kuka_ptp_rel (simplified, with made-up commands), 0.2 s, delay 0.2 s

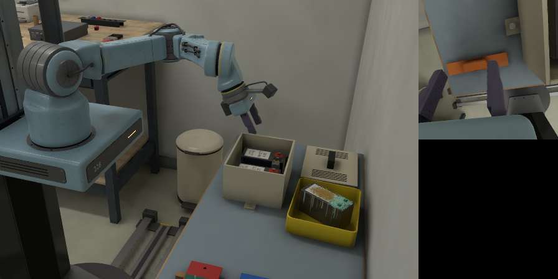R joints -75 94 -96 128 82 96 98, 516 148 70, 47 0 -88, 0 -100 0, 56. Torso joints 569. Camera 693 -795 544, -26 84 -47, 95 30 1

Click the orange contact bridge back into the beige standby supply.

PTP_REL {A1 -0.44, A2 1.88, A3 1.43, A4 -0.28, A5 2.35, A6 -0.42, A7 0.98}
GRIP(47.6)
